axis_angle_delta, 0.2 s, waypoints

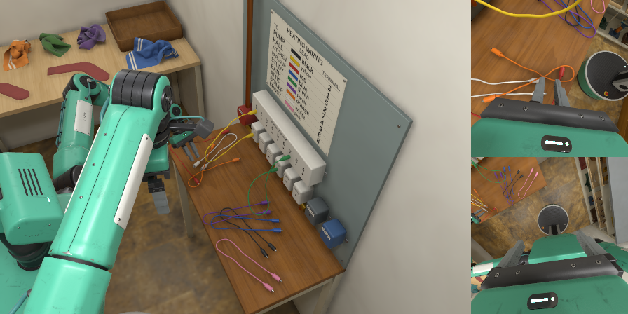R 348 5 1533, 0 0 -100, 0 -100 0, 110. L 411 649 889, 35 -50 -79, -82 -57 0, 20. Base. Camera 417 -467 2110, 10 66 -74, 99 -16 -1

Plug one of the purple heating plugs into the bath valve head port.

right position: 0.0 0.0 0.0; rotation: 0.49 -0.87 0.02 0.1
left position: 0.0 0.3 0.4; rotation: -0.08 0.14 0.99 0.7
base: 0.0 0.0 0.0
